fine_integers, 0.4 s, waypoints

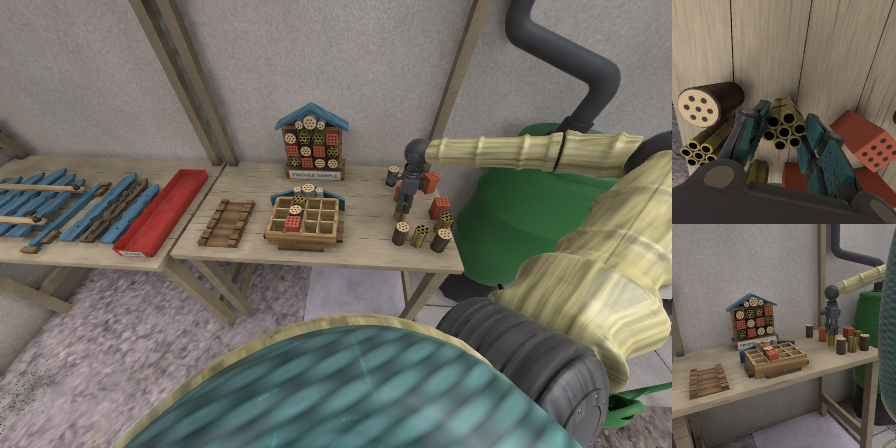R 576 -565 106, -1 -1 -100, 76 -65 0, 46. Head -26 49. Camera 120 -51 736, 58 -28 -76, -44 -90 -1
57604,-56462,10552,28475,13146,-150,4611,-4548,8631

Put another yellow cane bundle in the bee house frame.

61949,-41651,14738,28092,13978,-29,4031,-4531,8631
